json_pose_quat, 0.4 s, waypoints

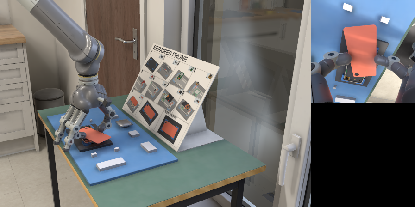R 635 -48 46, 0 0 -100, -95 -32 0, 45, tips 0 -36 158, 30 109 169, 0 33 160, -30 108 169. Base. Camera 408 -1069 553, 38 85 -36, 91 -40 0
{"arm": {"position": [0.635, -0.048, 0.046], "rotation": [0.001, -0.811, 0.585, 0.002], "gripper": 0.045, "thumb": [0.000, -0.036, 0.158], "index": [0.030, 0.109, 0.169], "middle": [0.000, 0.033, 0.160], "ring": [-0.030, 0.108, 0.169]}, "base": [0.000, 0.000, 0.000]}

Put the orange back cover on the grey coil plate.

{"arm": {"position": [0.631, -0.005, 0.039], "rotation": [0.002, -0.700, 0.714, 0.003], "gripper": 0.030, "thumb": [0.000, -0.034, 0.158], "middle": [0.000, 0.031, 0.160]}}
